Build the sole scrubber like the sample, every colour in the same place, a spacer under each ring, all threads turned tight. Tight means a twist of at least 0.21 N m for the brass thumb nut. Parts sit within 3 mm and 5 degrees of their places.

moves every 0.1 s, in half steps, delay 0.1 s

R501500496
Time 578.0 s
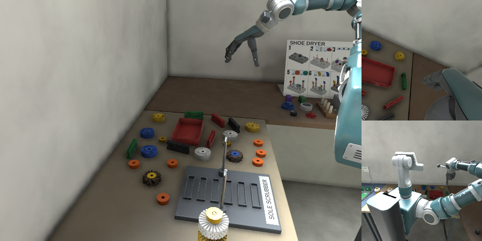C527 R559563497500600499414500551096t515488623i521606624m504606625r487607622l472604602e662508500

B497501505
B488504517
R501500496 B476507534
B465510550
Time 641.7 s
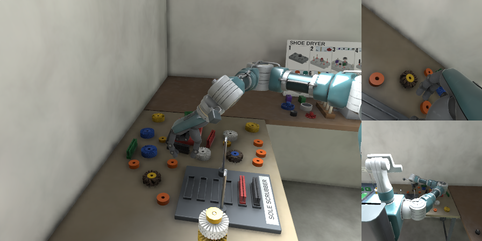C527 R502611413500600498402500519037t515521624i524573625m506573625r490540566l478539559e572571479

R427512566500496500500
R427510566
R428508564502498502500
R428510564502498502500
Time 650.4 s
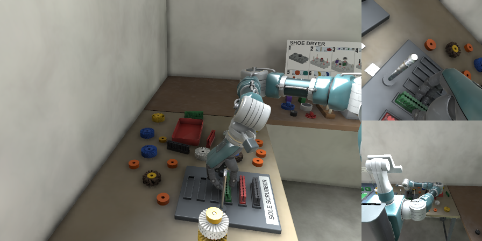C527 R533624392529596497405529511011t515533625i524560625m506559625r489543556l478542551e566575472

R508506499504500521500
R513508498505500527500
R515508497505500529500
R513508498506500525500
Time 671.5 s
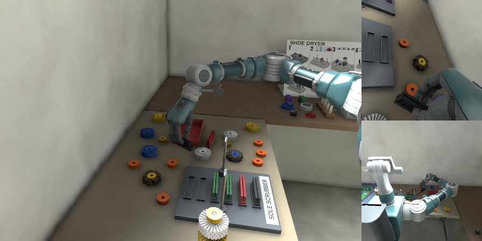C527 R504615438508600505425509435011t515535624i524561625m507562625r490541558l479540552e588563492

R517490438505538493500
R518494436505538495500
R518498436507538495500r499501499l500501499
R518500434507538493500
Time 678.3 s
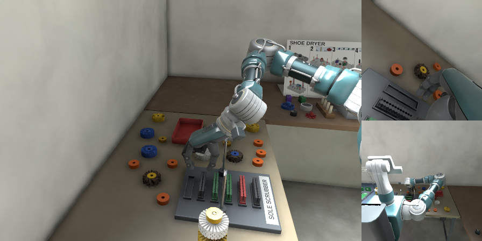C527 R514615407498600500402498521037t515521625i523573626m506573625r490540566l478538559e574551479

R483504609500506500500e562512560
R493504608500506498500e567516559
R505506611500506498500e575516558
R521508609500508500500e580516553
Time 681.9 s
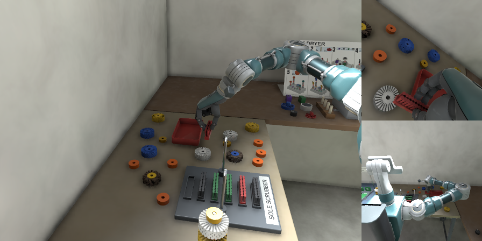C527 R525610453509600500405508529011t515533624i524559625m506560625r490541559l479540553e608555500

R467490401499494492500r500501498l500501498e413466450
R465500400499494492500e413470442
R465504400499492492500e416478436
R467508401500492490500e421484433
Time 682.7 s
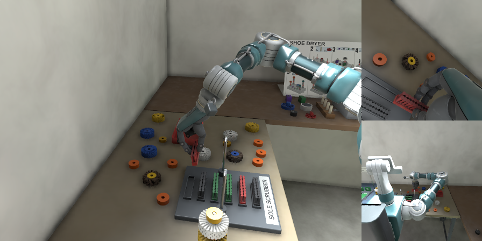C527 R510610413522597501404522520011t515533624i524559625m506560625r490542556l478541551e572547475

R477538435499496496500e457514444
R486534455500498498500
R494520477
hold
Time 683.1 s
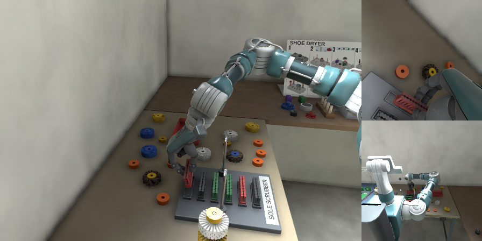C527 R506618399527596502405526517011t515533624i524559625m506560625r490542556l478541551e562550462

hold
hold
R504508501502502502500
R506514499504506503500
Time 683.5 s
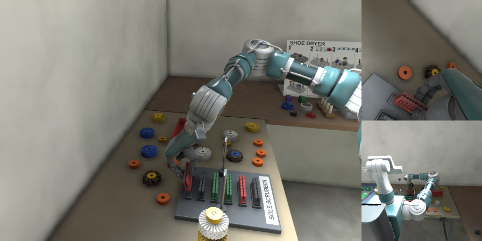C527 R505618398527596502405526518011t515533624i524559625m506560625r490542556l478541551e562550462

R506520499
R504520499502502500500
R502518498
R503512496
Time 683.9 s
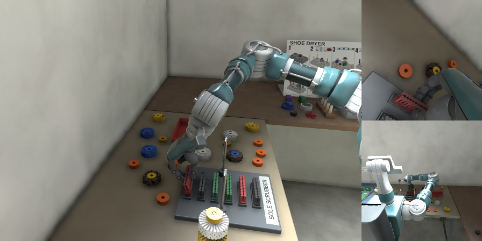C527 R506622398526597503405525520011t515533624i524559625m506560625r490542556l478541551e561551461

R501506494
R499502492
R501504494494502501500
R502504498489502502500
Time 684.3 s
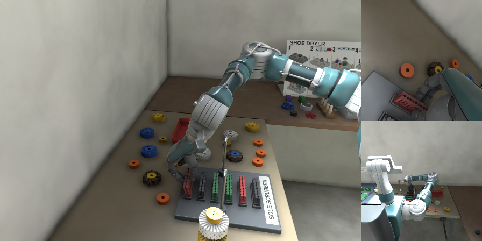C527 R506623397526597503405525521011t515533624i524559625m506560625r490542556l478541551e561553461

R500504502491500503500
R496504501
R498504500501500506500
R502502500502502513500
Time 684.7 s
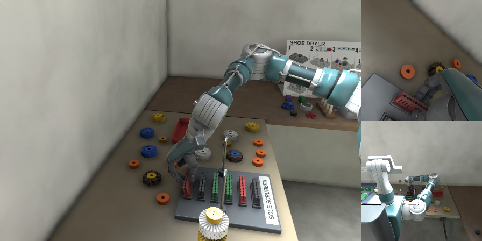C527 R505624398524597498405524520011t515533624i524559625m506560625r490542556l478541551e562554463

R508504499504502521500t503515495i498491497r499501500l500501500
R512508500505500527500e508488510
R514508499505500529500
R514506499503500527500
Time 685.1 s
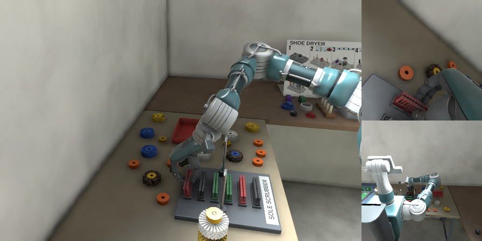C527 R506625398512599500403511521011t515533624i524559625m506560625r490543556l478542551e563553465

R509506497503500517500
R504506499
hold
hold
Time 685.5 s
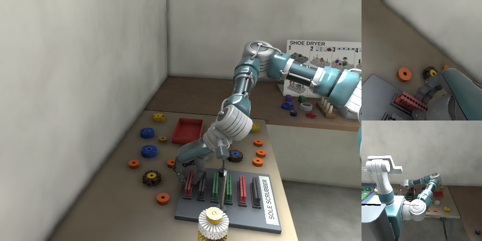C527 R508625397499600501402499520011t515533624i524559625m506560625r490543556l478542551e564552466

R500502498500500500500
hold
hold
R502502498
hold
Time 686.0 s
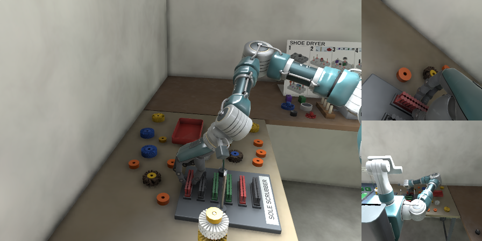C527 R508625397499600501402499520011t515533624i524559625m506560625r490543556l478542551e564552466

R500500498
hold
hold
R502504498500502500500t502510497i499494498m500496498
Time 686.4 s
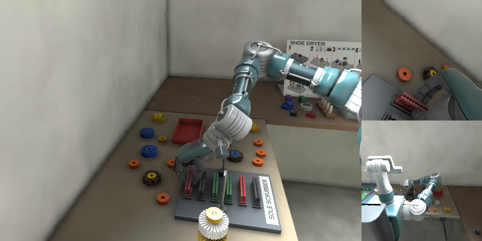C527 R508625397499600501402499520011t515533624i524559625m506560625r490543556l478542551e564552466

Rt501503499i500498499m500499499
R502504500t500499500i500501500m500501500
Rt500499500i500502500m500502500
Rt500499500i500502500m500502500
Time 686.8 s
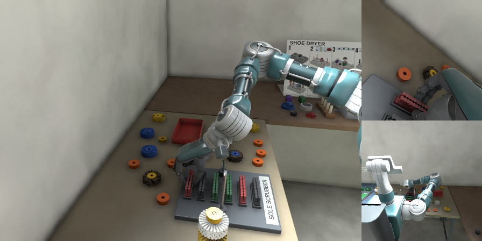C527 R508625397499600501402499521013t515532624i524559625m506561625r490543556l478542551e564553466

R500500498t500498500i500503500m500503500
R500494498t500495500i500506500m500504500r500499502l500499501
R500484498m500504500l500499502
R500474498t500498500r500498506l501498505
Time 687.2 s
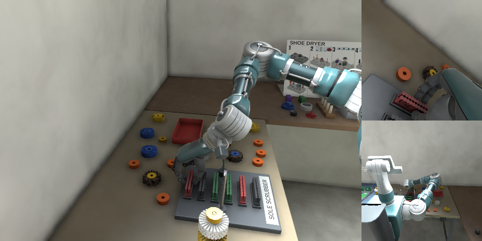C527 R507625398499600501402499521020t515529624i524564625m506564625r490542557l478542551e564552466

R503470496r500499504l501499503
R503480496l501499505
Rr500500502l501499504
Rl501499503
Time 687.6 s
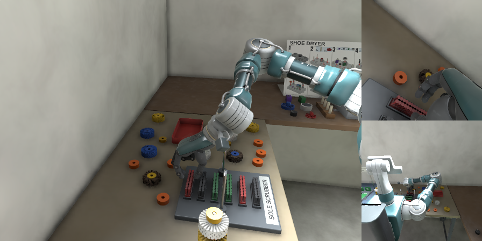C527 R507620398499600501402499521025t515527624i524567625m506567625r490541562l478540556e565550466

Rr500500502
Rr500500502l500500501
Rt500496501i499506501m500496498
Rt500484502i497519502m499484486
Rt500471501i496530501m499479470
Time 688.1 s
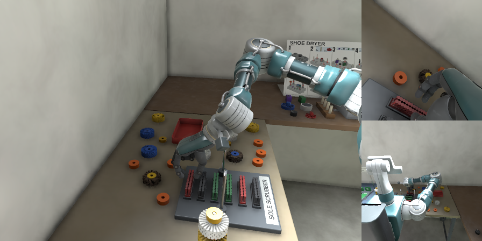C527 R507620398499600501402499521026t515526625i524568626m506566624r490541565l479539559e565550466

Rt501468498i494530497m500483460r500500501
Rt501477497i494519496m501493467
Rm501498484
Rm501499494
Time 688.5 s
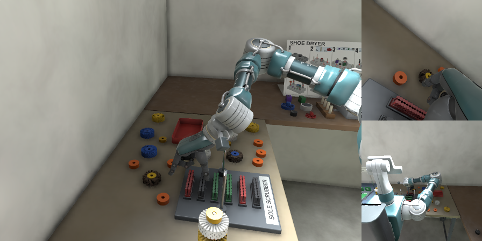C527 R507620398499600501402499521065t515492624i517602625m506543582r490541566l478539559e565550466

Rm500501497
hold
hold
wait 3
R503486517t500507501i500492501
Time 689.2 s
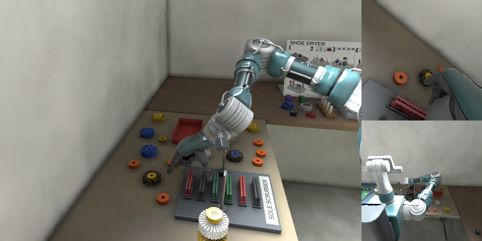C527 R507620398499600501402499521071t515488623i515606624m506544574r490541566l478539559e565550466

R503474541498496500500t500513501i500487501
R503478572494492499500t499515501i499484501e555494569
R505494596490486498500t499513500i499487500e574510586
R505504609488484500500t500505500i500493500e589520593
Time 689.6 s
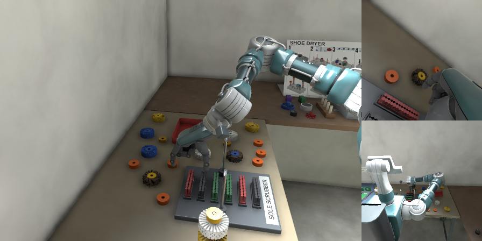C527 R508616406500600499402500518052t515501624i515592625m506544574r490541566l478539559e571549474

R507508609488484500500t500502500i500498500e593522584
R514508606490484500500t500507500i500494500m500500499
R522508605490484498500t500502500i500499500m500499500
R539512600488484498500t500503500i500496500
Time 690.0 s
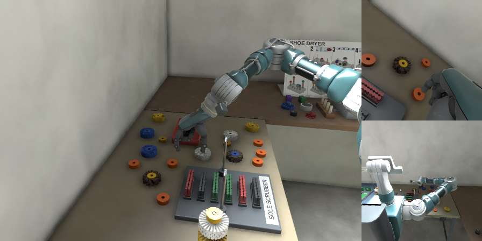C527 R509617429500600491400501507041t515508624i515584625m506544574r490541566l478539559e590554492

R555510591488484500500t500499500i500502500
R574508576490482500500
R586508562490482498500
R597510550488482498500
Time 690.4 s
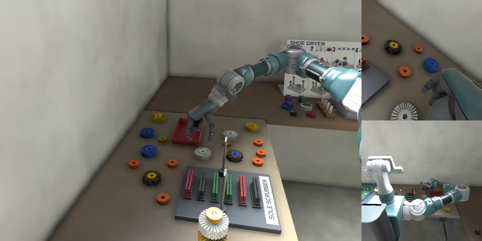C527 R522619450503598482400502493039t515509624i515584625m506543575r490541566l478539559e619563504

R602508541488484498500
R603508537488484498500
R603508535490482498500
R603508535490482498500e613536484
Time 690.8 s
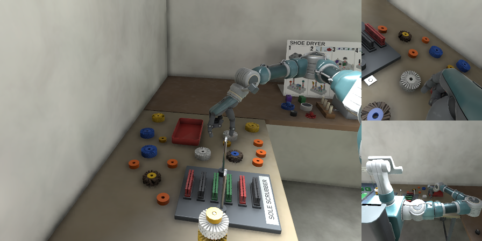C527 R544620459507596474402502481039t515509624i515584625m506543574r490541566l478539559e644570505

R603508535488482498500e610544475
R601508536488484498500e599540469
R596508533490484498500e591536466
R583508527492486497500
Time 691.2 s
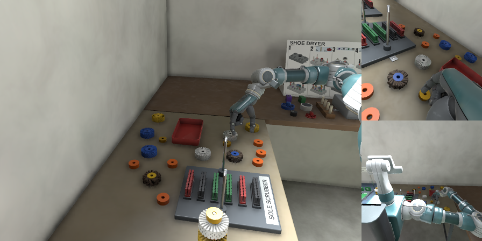C527 R563621466510594468404500471039t515509624i515584625m506543574r490541566l478539559e662577501

R560504519494492499500
R530504512498496498500
R509504504500498498500
hold
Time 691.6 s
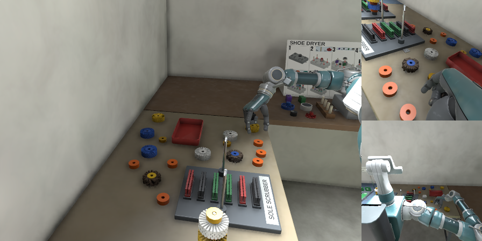C527 R576622470513593465406500465039t515509624i515584625m506543574r490541566l478539559e673581495

R500502498
R501502496t500502500i500497500
R504514491t500505500i500494500
R505528483
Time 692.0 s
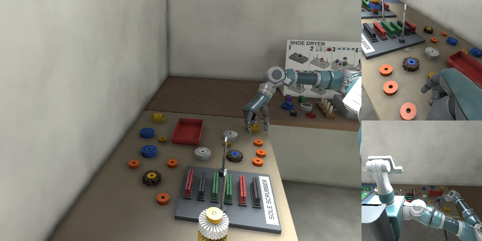C527 R576622470513593465406500465039t515509624i515583625m506543574r490541566l478539559e673581495

R507536483t500504500i500495500
R505538485t500503500i500495500
R502536490t500503500i500495500
R501530494t500504500i500495500m500501500e496506499
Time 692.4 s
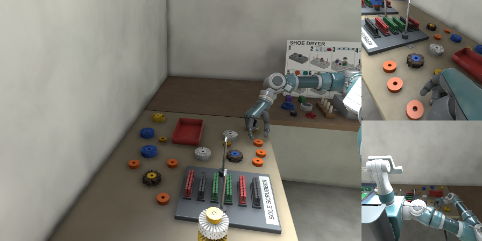C527 R577629467513593465406500465029t515515624i515575625m506543574r490541566l478539559e674581495

R500520498t500504500i500496500
R500512498500500500500t500504500i500496500
R500506498t500505500i500496500
Rt500505500i500496500
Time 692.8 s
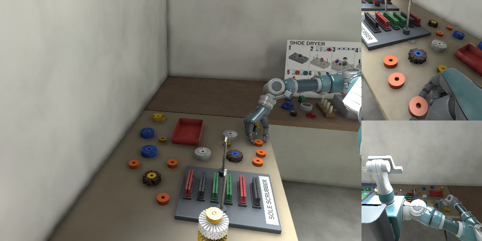C527 R577633467513593465406500465023t515519624i515571625m506544574r490541566l478539559e674581495

Rt500505500i500495500
Rt500502500i500495500
Rt500504499i500496499
Rt501509498i501492498m500500497r500500498l500500498
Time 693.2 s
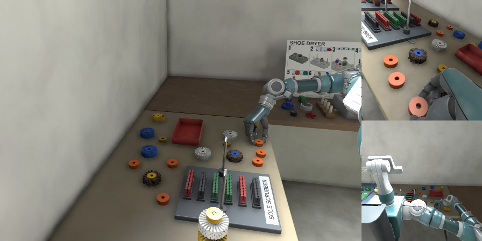C527 R577633467513593465406500465018t515522625i515568626m506544574r490541566l478539559e674581495

R499498496t501514497i502488497r500500497l501500497
R486484485500502500500m500500497r500500497
R473468471500506500500t501514497i502487497m500500497r500500497l501501497
R459454456500508500500m500500497r500500497
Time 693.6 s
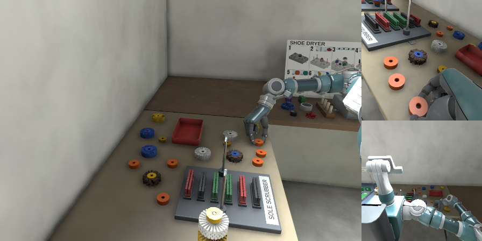C527 R576632466513593465406500465017t515524624i516567625m506544571r490540563l479539557e673581495

R449442446500510500500m500500497l500500498
R444438439500510500500m500500497r500501497l500500498
R442438437500510500500
R442440437500510500500i501487496m500500497r500501497l500501498
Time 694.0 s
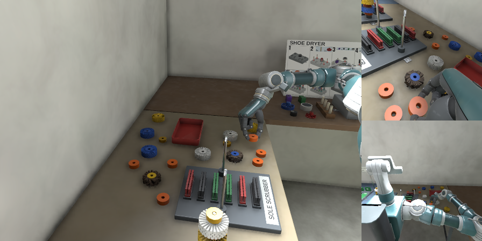C527 R566620456511593464404500471016t515524624i516567626m506544567r490541560l479540554e663577500

R442442437500512500500
R442444437500512500500m500500497r500501498l500501498
R440444436500510500500
R440444436500510500500
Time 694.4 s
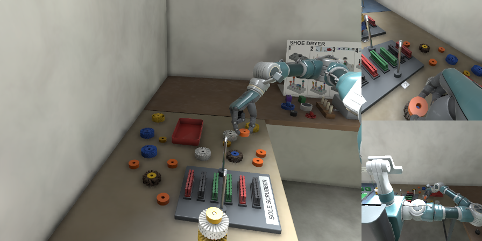C527 R554607443508593464402501479017t515524624i515567625m506544564r490542557l478541552e646570505

R441444435500512500500e403452497
R442446437500512502500e408448490
R446448440500510502500
R456458450500508502500
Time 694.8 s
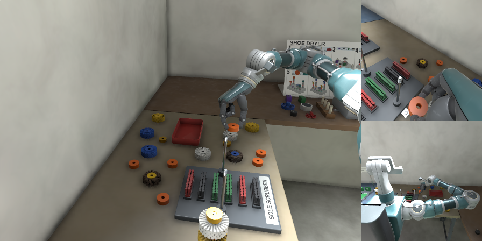C527 R539594428505593463401500487016t515524624i515567625m506544563r490542556l478541551e620558504

R466468461
R483484479500502500500
hold
R502500498
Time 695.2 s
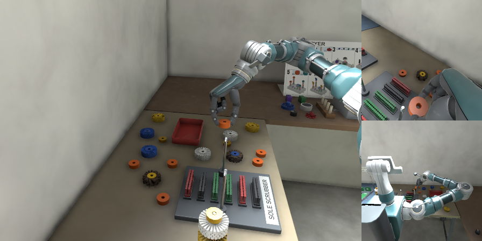C527 R533589421504593463401500490016t515524624i515567625m506544563r490542556l478541551e613554502

hold
R501502496
R503504484
R507506471
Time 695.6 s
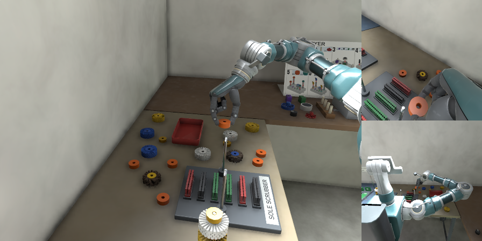C527 R533589421504593463401500490016t515524624i515567625m506544563r490542556l478541551e612553501

R508508467
R507510473
R503514482
R502516490
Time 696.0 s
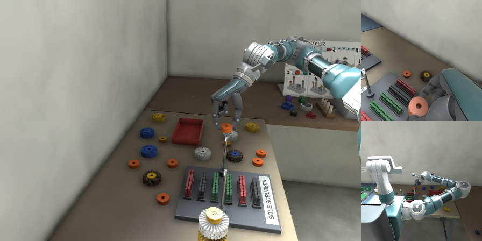C527 R534590415504593463401500490016t515524624i515567625m506544563r490542556l478541551e609552500

R503516494
R503516496
R502518498
R500522498t503514497m500501500r500501499l500501500
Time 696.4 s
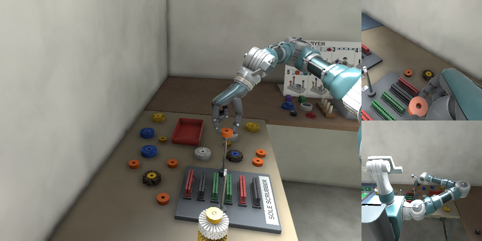C527 R534593415504593463401500490016t515524624i515567625m506544563r490542556l478541551e609553500

R500528498
R500536498e502506502
R502552498e502510502
R502568498e498518502
